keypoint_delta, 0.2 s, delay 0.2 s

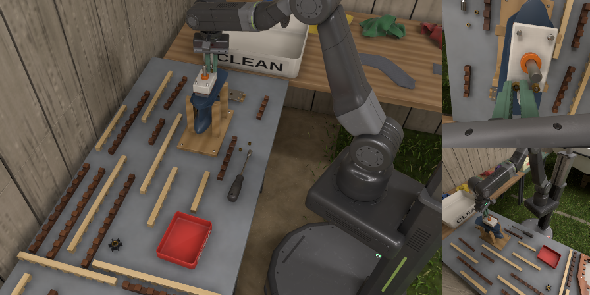R -28 850 1122, 0 100 0, -100 0 5, 9. Base. Camera 1115, 0 74 67, 100 0 0

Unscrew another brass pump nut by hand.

R500501499498499529502500469 B500500500
